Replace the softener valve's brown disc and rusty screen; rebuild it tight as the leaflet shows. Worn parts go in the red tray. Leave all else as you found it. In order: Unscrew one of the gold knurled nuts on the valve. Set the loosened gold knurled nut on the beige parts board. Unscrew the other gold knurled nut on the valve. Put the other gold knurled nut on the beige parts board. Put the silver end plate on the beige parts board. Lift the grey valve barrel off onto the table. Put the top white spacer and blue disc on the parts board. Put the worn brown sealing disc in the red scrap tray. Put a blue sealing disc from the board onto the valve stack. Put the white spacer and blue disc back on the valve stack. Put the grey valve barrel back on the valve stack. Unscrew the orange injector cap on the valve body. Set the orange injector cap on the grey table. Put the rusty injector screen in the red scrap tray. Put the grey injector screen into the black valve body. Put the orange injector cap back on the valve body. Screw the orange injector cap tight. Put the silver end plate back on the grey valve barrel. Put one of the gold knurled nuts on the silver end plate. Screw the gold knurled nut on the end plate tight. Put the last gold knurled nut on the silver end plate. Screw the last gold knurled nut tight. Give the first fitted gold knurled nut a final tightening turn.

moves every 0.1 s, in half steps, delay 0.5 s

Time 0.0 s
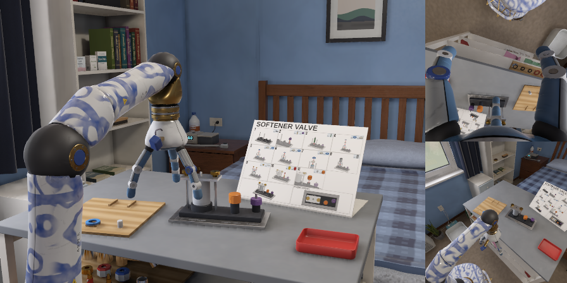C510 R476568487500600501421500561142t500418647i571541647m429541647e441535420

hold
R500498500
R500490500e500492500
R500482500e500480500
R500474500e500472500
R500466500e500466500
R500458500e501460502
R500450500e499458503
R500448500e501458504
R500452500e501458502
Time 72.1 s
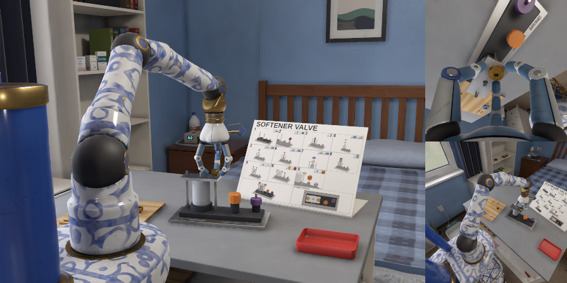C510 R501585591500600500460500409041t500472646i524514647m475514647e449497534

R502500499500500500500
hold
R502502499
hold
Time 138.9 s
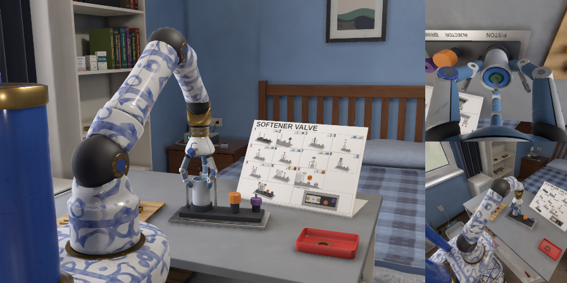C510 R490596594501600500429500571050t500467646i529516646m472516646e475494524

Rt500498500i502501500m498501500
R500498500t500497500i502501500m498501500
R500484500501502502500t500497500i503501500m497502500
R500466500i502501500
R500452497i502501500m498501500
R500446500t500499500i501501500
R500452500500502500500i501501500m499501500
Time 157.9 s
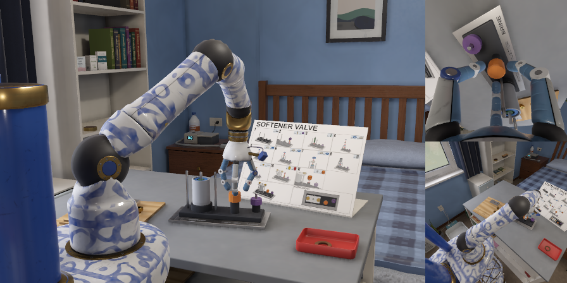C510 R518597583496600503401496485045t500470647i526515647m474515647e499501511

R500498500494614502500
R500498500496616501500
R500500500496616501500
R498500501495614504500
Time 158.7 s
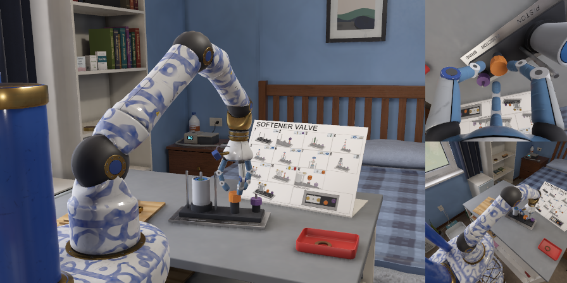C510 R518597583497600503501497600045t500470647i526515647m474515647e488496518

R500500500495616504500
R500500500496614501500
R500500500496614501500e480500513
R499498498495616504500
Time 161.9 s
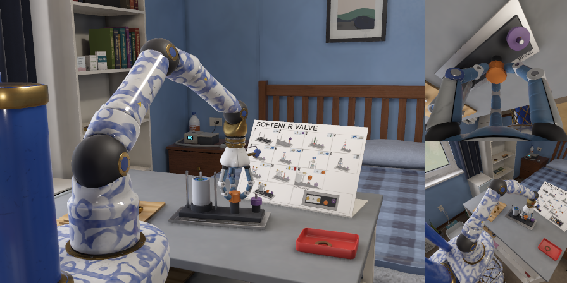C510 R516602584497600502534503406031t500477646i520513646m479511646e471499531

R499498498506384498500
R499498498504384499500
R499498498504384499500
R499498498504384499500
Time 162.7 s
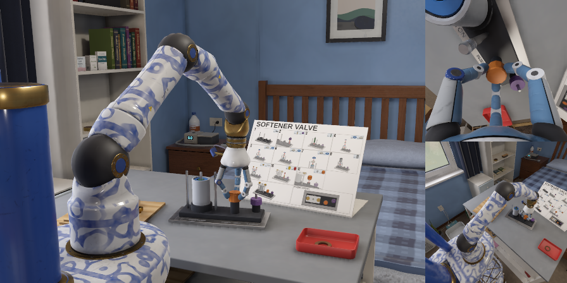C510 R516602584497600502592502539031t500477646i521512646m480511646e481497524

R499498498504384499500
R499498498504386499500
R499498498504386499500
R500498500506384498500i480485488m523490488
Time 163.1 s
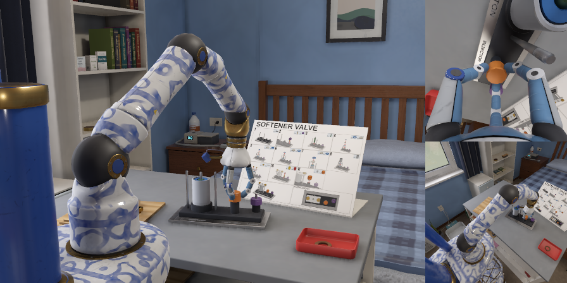C510 R516602584497600502520498598031t500477646i521512646m480511646e488498519

R500498500506384498500
R500498500506384498500
R500498500504384499500
R500498500504386499500
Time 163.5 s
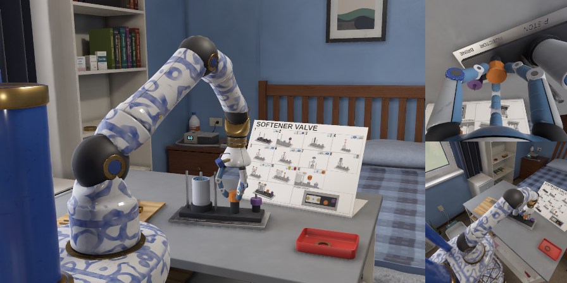C510 R516602584496600502439496579031t500477646i520513646m479512646e494500516

R500498500506386498500
R500498500505384496500
R497498500504384495500
R497498500501384494500
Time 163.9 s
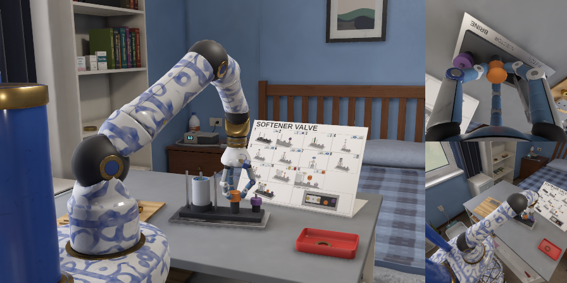C510 R516602584496600502400496504031t500477646i521512646m480512646e500503513

R498498501500392493500
R500498500499432496500e512512493
R500494500i478487488m521488489
R502496499500496500500
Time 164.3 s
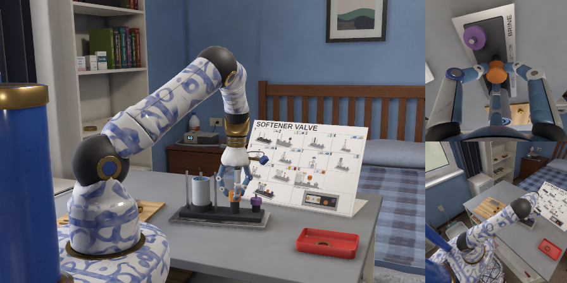C510 R516602584497600501424499435031t500477646i521512646m480512646e504506511

hold
hold
hold
R500484500
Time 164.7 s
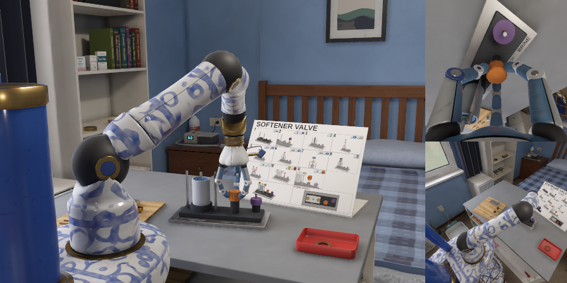C510 R516601584501600500476500403031t500477646i522511646m481513646e507508509

R499468498
R498452497500502500500
R497446490500506500500
R489456463500518500500
R482476433500532500500
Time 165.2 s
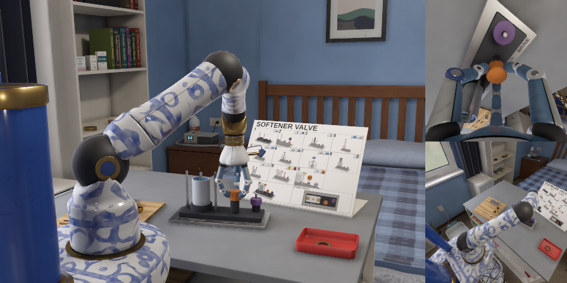C510 R516601584501600500477500403031t500477646i521512646m481512646e506508509

R478504416498550501500i478488488m521488489
R479532413500566503500
R480562422500576503500
R482582433498576501500
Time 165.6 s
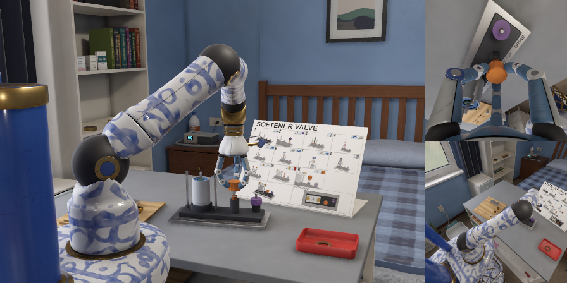C510 R516591582501600501473501404031t500477646i521512646m481512646e504501504

R487586450498562501500
R490580464500544500500
R494566479500526500500
R496552491500512500500
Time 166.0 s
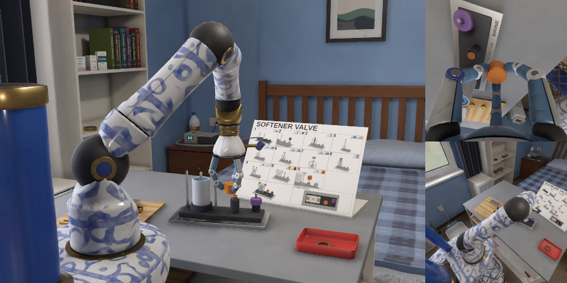C510 R512593567501600501443501418031t500477646i521512646m480512646e500492495

R499538496
R500524497
R500512500
hold
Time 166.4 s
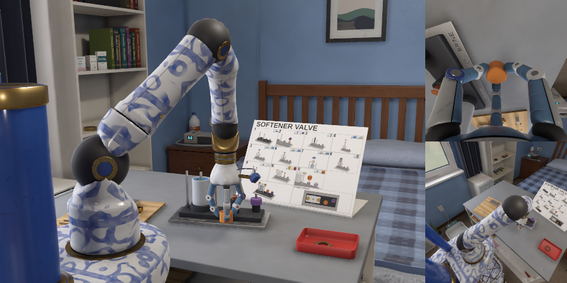C510 R509612555501600501411501454031t500477646i521512646m480512646e500493498

hold
R500500500500498500500t500512495i483490492m516491492
Rt500504499i494497498m506497498
R500500500500498500500t500499500i501500500m500501500
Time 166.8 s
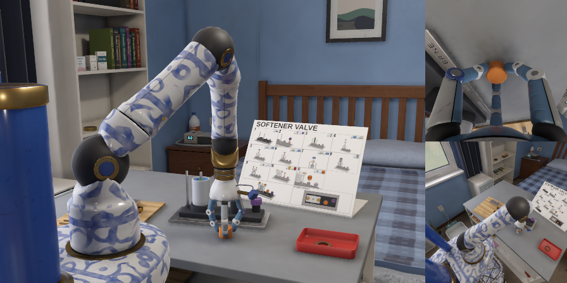C510 R509620554500600501410501457031t500477646i521512646m480512646e502496501

Rt500499500i501501500m499501500
Rt500498500i501501500m499501500
R500498500t500498500i502501500m499501500
R500482500500502500500t500495500i504502500m496503500
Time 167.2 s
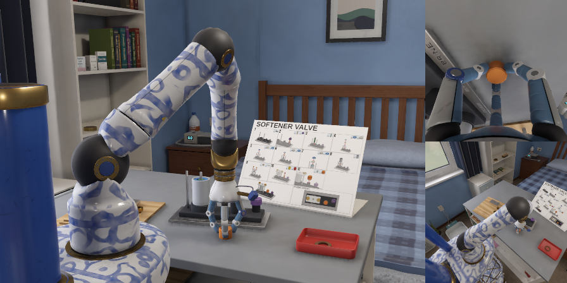C510 R508620554500600500410501456032t500477646i521512646m480512646e502496501

R500462503500504500500i504502500m496503500
R504434512500512500500m496502500
R508412527500526500500i501500500
R514398547500550500500t500499500
R519398571498572501500
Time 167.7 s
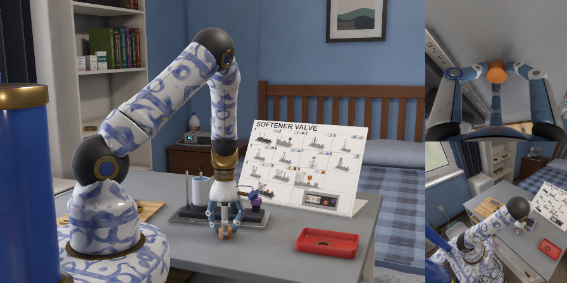C510 R508619554500600500410501456037t500474646i523514647m478513647e501495500

R522422589500586503500
R524456597501588502500e496530561
R524494587500570500500
R518524567500544500500
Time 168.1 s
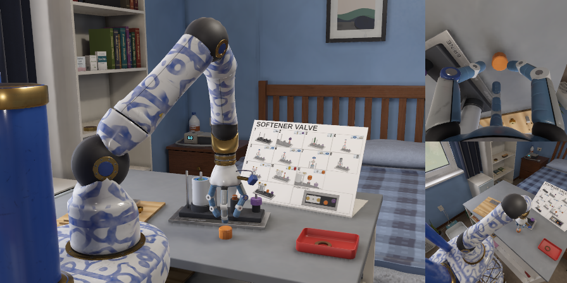C510 R510604558501600501405501469045t500470646i527515647m474516647e495488497

R511534537502522499500
R503530513
R500516500
R500506500
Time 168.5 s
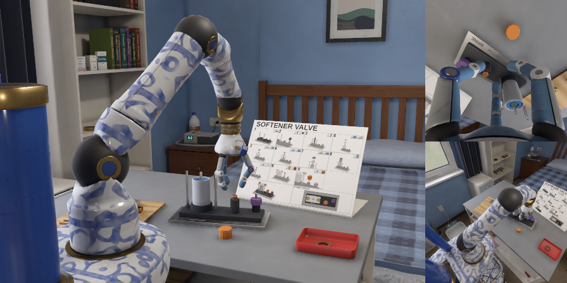C510 R514590577500600501404500529046t500469646i527515647m473516647e494493508

hold
hold
R500508500t500502500i497499500m503498500
R500518500t500505500i496498500m505497500
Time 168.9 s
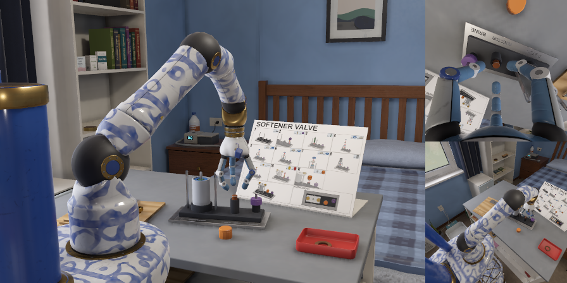C510 R516596584500600500410500543046t500469646i527515647m473516647e495498513

R500526500i496498500
R500528500t500505500i496497500m505497500
R502522499t500505500i496497500m505497500
R502514499i496498500m505497500
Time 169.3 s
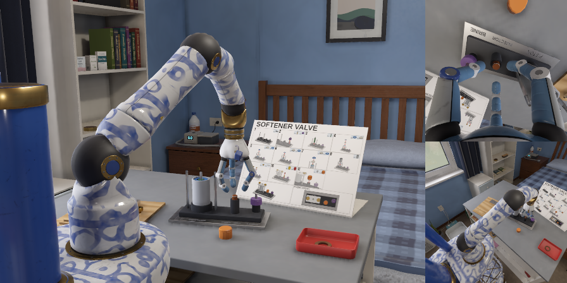C510 R516596584501600501410500543046t500469646i527515647m473516647e495498513

R500508497t500505500i495498500m505497500
Rt500505500i495498500m505497500
R500500500i496497500m505497500
Rt500505500i496497500m505497500
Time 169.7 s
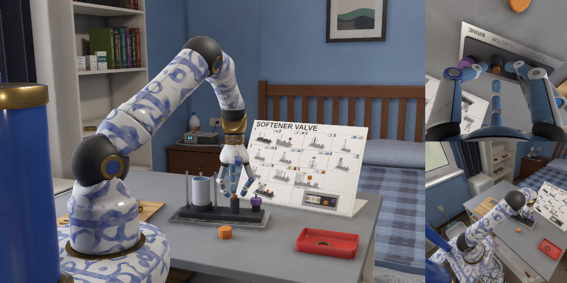C510 R516602584500600501410500543035t500475646i522513647m479513647e496501515

Rt500505500i496497500m505497500
R500500500i495498500m501499499
Rt500505500i495497500
Rt500501500i499500500m503498499
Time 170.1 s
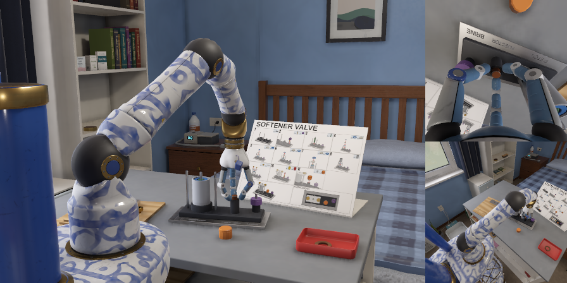C510 R516603584500600501410500543022t500481646i517510647m484509647e496501515

Rt500503499i495497497m508495497
Rt500505496i491494494m513493494
Rt500505497i491495495m511494494
Rt500506497i490495495m512493494
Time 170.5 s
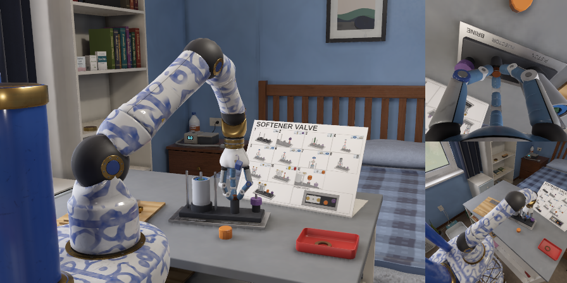C510 R516603584501600501410500543015t500485647i513508647m486508648e496501515

R502492499497500500500t500506497i489494494m513493493
R502476499t500507497i488493493m514492492
R500458497500500500500
R500444497i489494494m512493493
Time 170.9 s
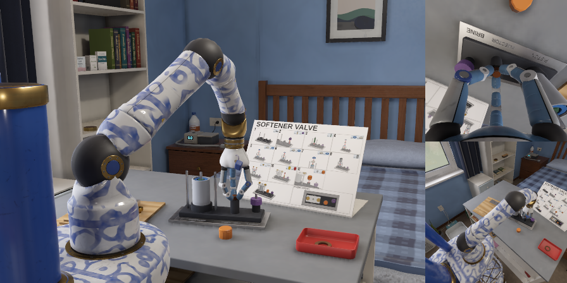C510 R516603584500600501409500543013t500487646i513507647m487508648e496501515

R513446490t500504498i493496496m509495496
R533458474
R558480453
R582502432
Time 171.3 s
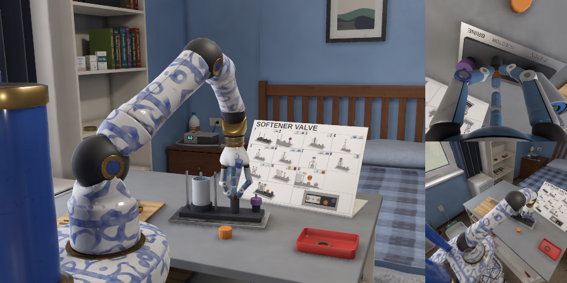C510 R516600584501600500410501543011t500488645i512507647m488507647e495499514

R596518421
R601524418
R601528418
R601530418
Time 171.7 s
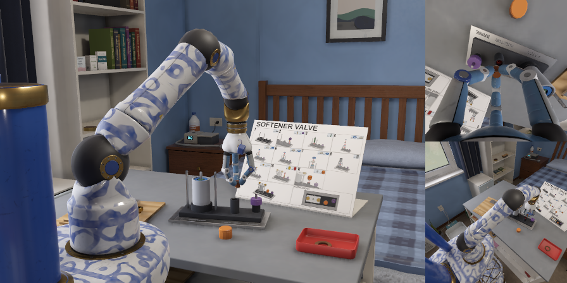C510 R521590580501600501409500542012t500487646i513506646m488507647e496495508

R602532417
R600532416
R595530420
R591528425t500506497m508494495
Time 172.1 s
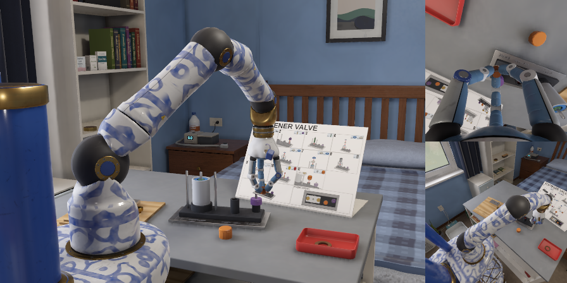C510 R542594563500600500409500542011t500487646i513506646m488507647e504497499

R580526434t500507497i491496496m510493495
R566522445t500506497i492497496m508494495
R548514461t500507497i491496496m510494495
R532508476i491495495m510493494
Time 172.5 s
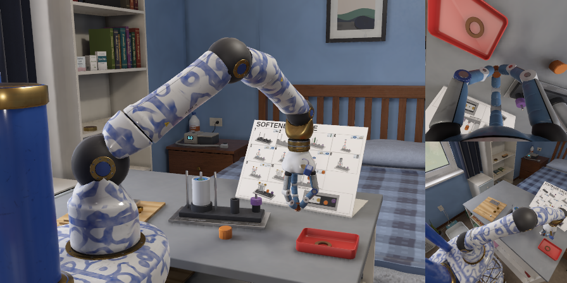C510 R563601545500600500409500542011t500487646i513506646m488507647e513505491

R517506487
hold
hold
hold
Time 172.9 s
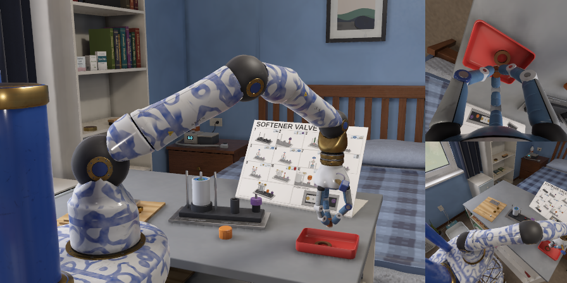C510 R579606531500600500409500542011t500487646i512507646m487506647e519513486

R500516500e505510496
R501532502e510520500
R501544504e510524503
R500542503
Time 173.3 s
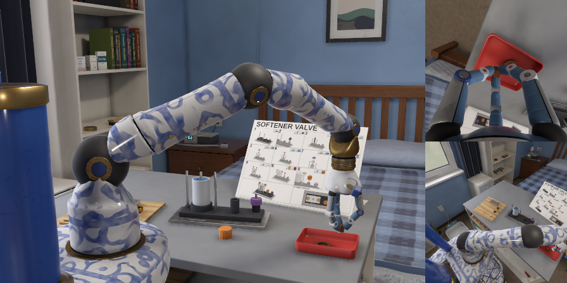C510 R583607529500600500409500542011t500488646i512506646m488506647e520515485

R500534500
R500522500
hold
R500502500t500508496i492495496
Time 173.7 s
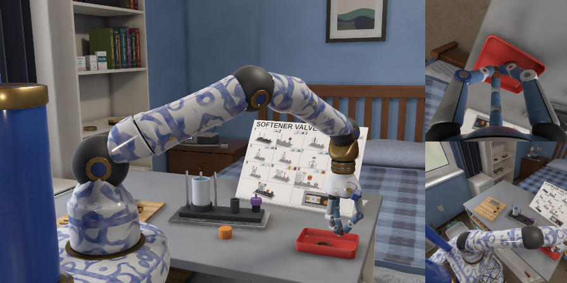C510 R583611529500600500410500543011t500488646i512506646m488506647e522518486

hold
hold
R500500500500498500500t500506497i494496497m508495496
Rt500502499i498499499m503498499
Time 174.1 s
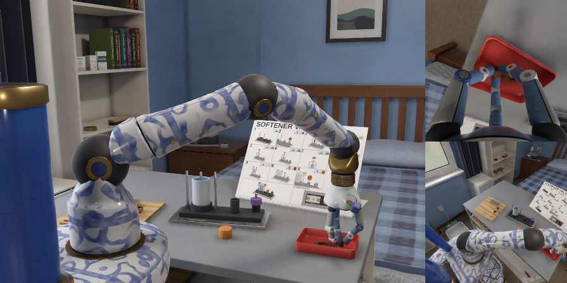C510 R583618529500600500409500543011t500488646i512506646m488506647e523521486

Rt500499500i501500500m499500500
Rt500499500i501501500m499500500
Rt500498500i501501500m498501500
R500496500t500498500i502501500m498501500
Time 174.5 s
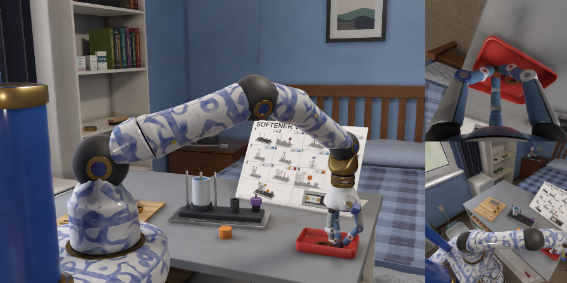C510 R583618529501600500409500542011t500488646i513506646m488506647e523521486

R500484500t500494500i505503500m494504499
R494470502500502500500t500488500i509506500m491506499
R472462506
R445462514t500493501
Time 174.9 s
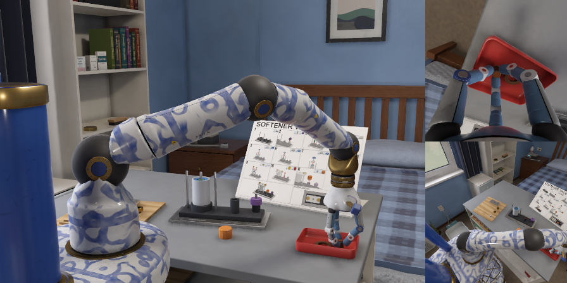C510 R583618529500600500409500542014t500486646i514507647m486507648e523521486

R413474524
R387488531
R376496532
R372498533
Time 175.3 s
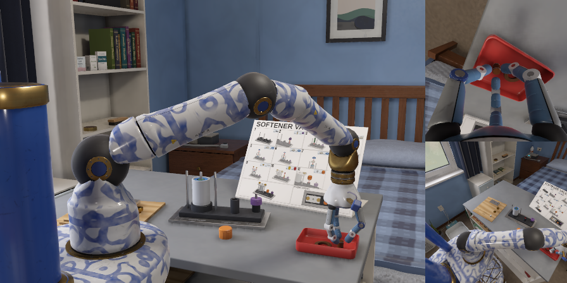C510 R582614530501600500409500542029t500478646i520511647m480511647e521516486

R370500534
R368500535
R371500536
R371500536
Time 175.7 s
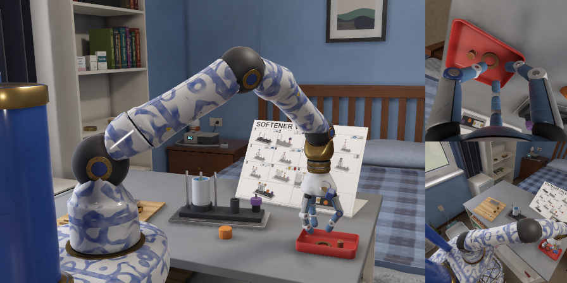C510 R562610535501600500410501543038t500473647i523513647m477513647e512501487

R371500536
R371500536
R371500536
R373500534
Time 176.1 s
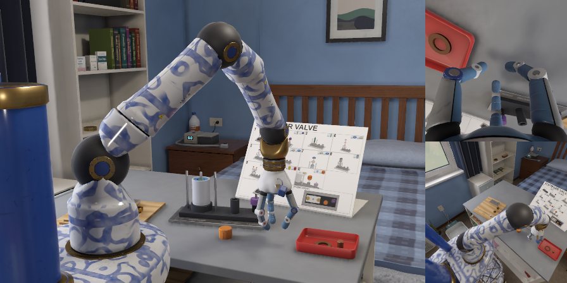C510 R534610542502600500410501543038t500473647i523513647m476513647e501491493

R372500533
R370500534e451494538
R373500534
R373502534
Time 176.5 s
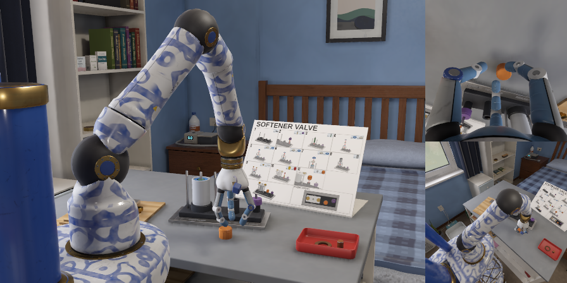C510 R507610550501600500410501543038t500473647i523513647m476513647e489485501

R372502533
R372500533
R380500531
R391502528
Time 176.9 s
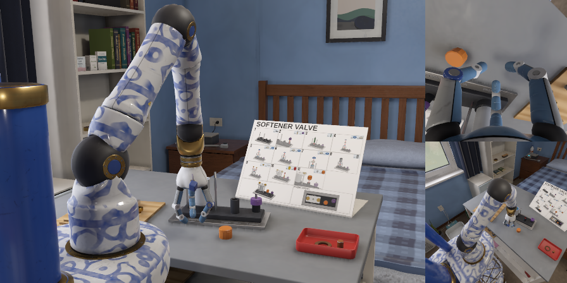C510 R479610558501600500410501543038t500473647i523513647m476513647e477483509

R408504525
R427504520
R451504512
R469504506
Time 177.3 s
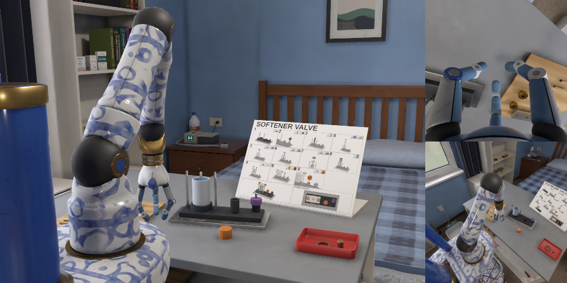C510 R455610564501600500410501543038t500473647i523513647m476513647e467483516

R485500504
hold
hold
hold
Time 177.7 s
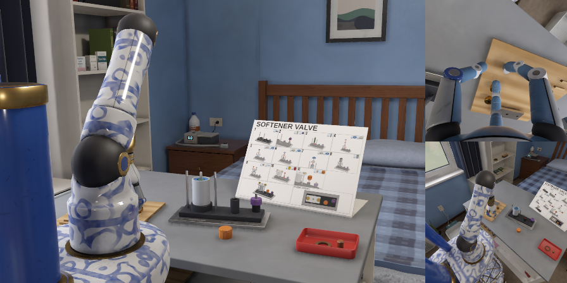C510 R433611570501600500410501543038t500473647i523513647m476513647e456487523

R501514502t500506500i495497500m505498500
R501528502
R501530502t500506500
R500522500t500506500i495497500m505497500
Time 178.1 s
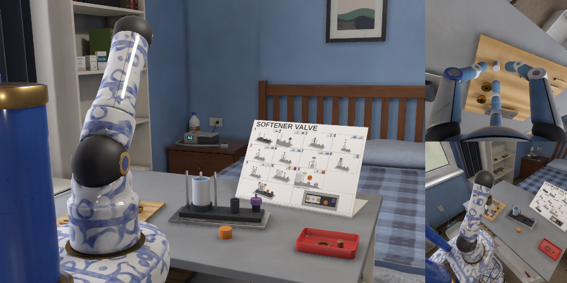C510 R430611571501600500410500543038t500473647i523513647m476513647e455487524

R500512497t500506500i495497500m504497500
R502504499t500506500i495497500m504497500
Rt500506500i495497500m505497500
R500500500t500506500i495497500m505497500
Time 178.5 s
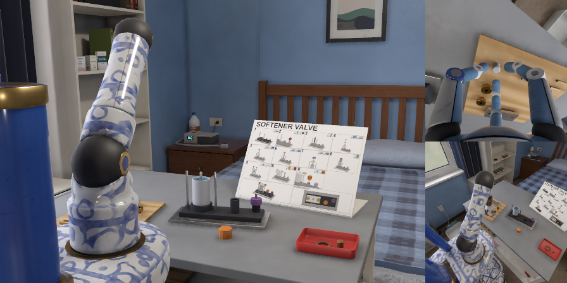C510 R430615571500600500409500542029t500478647i520511647m480512647e455489527

Rt500506500i495497500m505497500
R500500500t500502498i497498498m503498498
Rt500505497i493496496m507496496
Rt500508495i489494493m511494493
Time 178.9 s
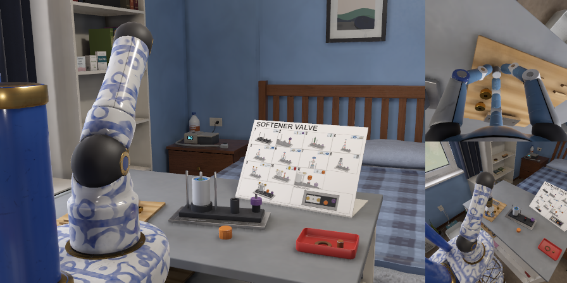C510 R430618571500600500410500543018t500485647i515508647m484509647e454490528

R500498500t500509495i488494493m511494493
R501484502m511494494
R507468502
R528448504
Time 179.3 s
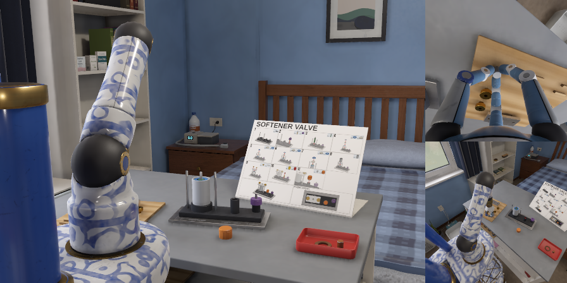C510 R430618571500600500410500543013t500488647i513507648m486508647e454490528

R553434507
R580428512
R598430516
R608432516
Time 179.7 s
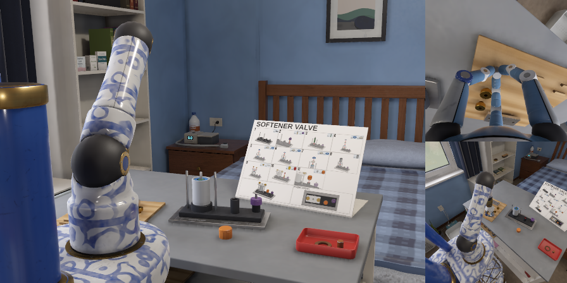C510 R431615571500600501409500542011t500488646i512507647m487507646e455488526

R612434518
R615440518
R617446518
R619450520
